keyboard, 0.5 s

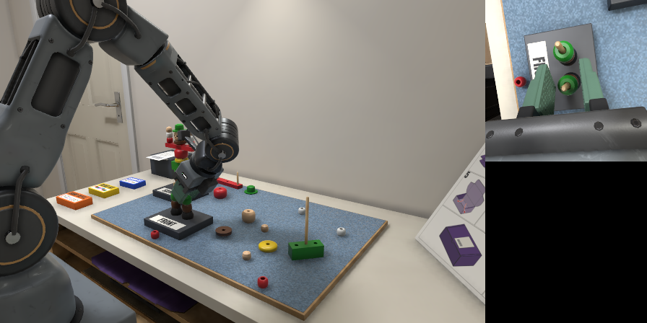R -144 285 776, -52 75 41, 62 0 78, 31. Base. Camera 382, -1 26 96, 100 2 0

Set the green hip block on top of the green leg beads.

> d76 r37 s42 k2 q14 l3 z11
